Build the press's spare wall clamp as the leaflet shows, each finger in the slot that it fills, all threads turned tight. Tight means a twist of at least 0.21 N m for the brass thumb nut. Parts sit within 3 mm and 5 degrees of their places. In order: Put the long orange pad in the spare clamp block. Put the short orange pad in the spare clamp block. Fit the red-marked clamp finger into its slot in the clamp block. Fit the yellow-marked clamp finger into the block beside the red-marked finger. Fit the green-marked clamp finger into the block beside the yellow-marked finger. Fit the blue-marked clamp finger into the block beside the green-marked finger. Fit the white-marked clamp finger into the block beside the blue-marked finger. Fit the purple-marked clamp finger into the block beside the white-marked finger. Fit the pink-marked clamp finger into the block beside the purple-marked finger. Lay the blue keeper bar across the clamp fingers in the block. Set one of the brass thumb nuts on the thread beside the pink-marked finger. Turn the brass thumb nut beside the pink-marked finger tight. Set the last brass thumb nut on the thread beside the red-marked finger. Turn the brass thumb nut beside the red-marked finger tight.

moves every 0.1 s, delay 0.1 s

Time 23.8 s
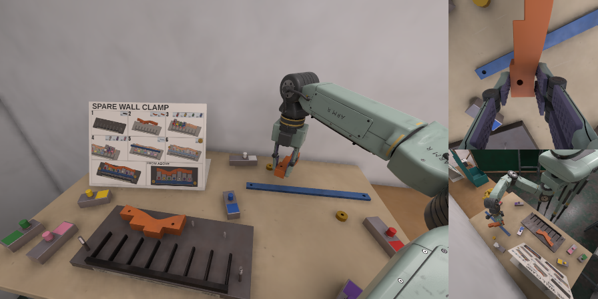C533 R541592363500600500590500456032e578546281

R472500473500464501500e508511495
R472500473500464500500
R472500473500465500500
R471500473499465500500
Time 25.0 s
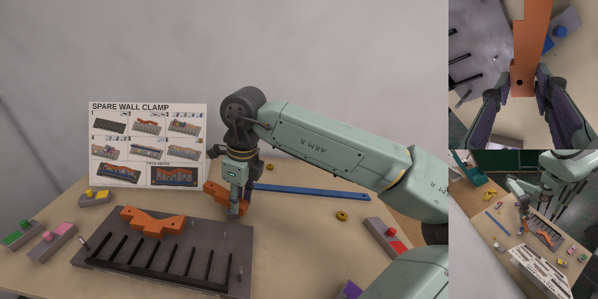C533 R504593326501600500535500594032e580554283

R484516485500480501500
R491516492499489501500
R496511497500496501500
R499506499
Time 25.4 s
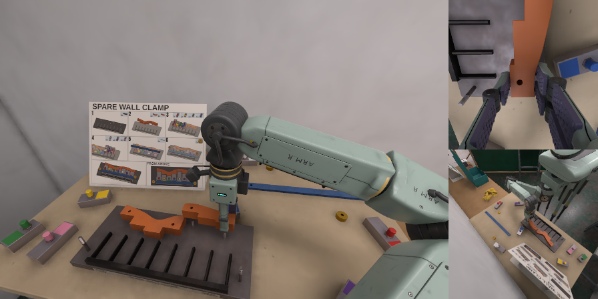C533 R499599322500600500517500599032e580558286

R500502500500500500500
hold
R500499500
hold
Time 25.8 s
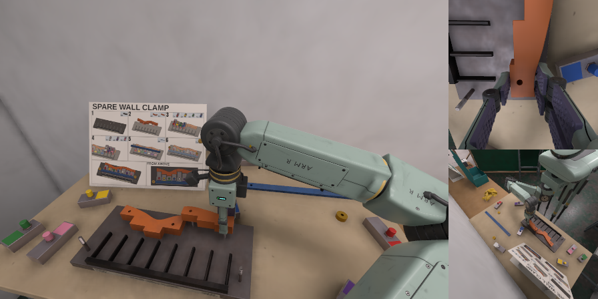C533 R499600322500600500516500599032e580558286

R501501500
R501504500500501501500
R501505500500502501500
R500505499
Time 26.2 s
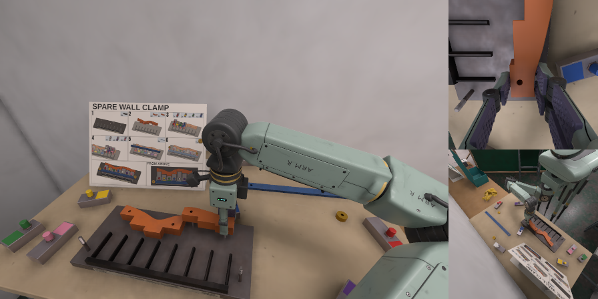C533 R500601322500600500518500598032e580559285

R500505500500501500500
R500505500
R500504500
R500504500
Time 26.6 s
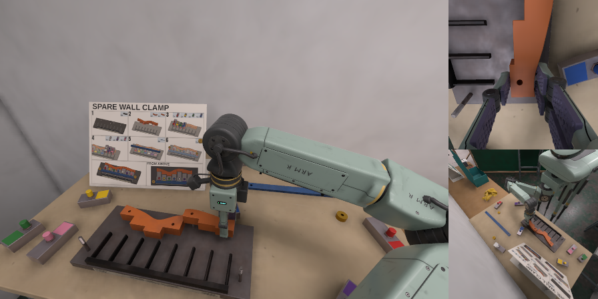C533 R500604322500600500519500598032e581560285

R500505500
R500505500
R500505500
R500505500
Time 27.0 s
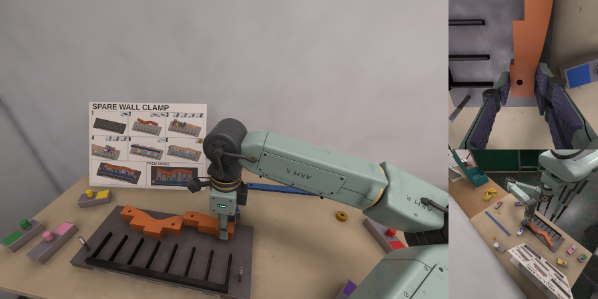C533 R500606322500600500518500598032e581561286

R500505500
R500504500
R500504500
R500504500
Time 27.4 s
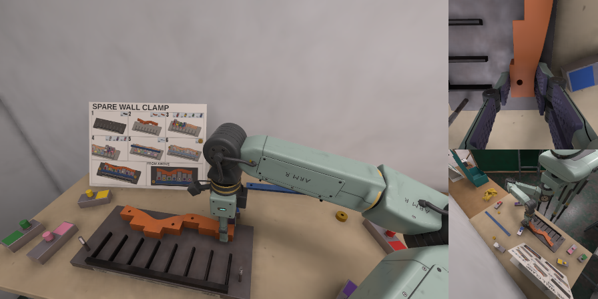C533 R500608322500600500518500598032e581562286

hold
R500501500
hold
hold
R500500500
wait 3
R500500500500500500510
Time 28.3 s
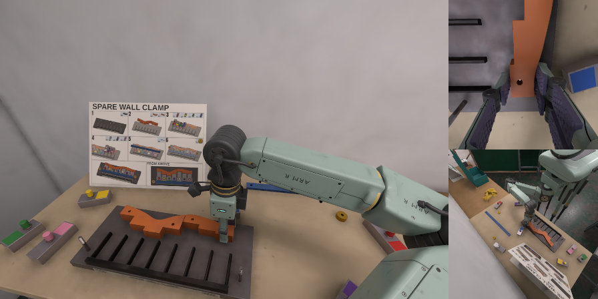C533 R500609322500600500519500598032e581562286

hold
hold
hold
R500498500
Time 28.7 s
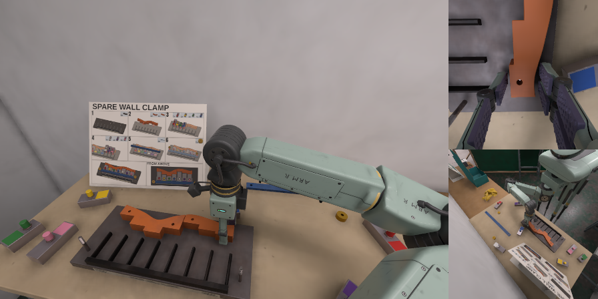C533 R500609322500600500519500598042e581562286

R501493500
R505486500
R514478500500499500500e504486484
R526476500499497500494e509481470
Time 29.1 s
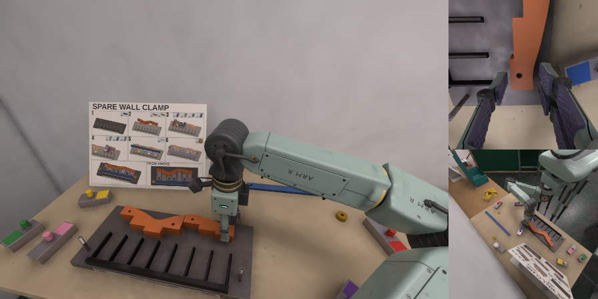C533 R502603322500600500518500598042e582559282

R542484499499496500500e515492459
R554494500500496500500e518499450
R561499500500496500500e517503447
R561500499500495499500e511500450
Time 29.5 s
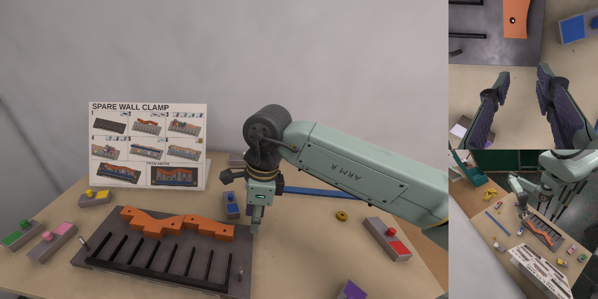C533 R527598322499600500511500599036e589558262

R562501499500495499500e506494450
R562500500500495499500e503496457
R562500500500495499500e502501465
R563500500500495499500e499497468
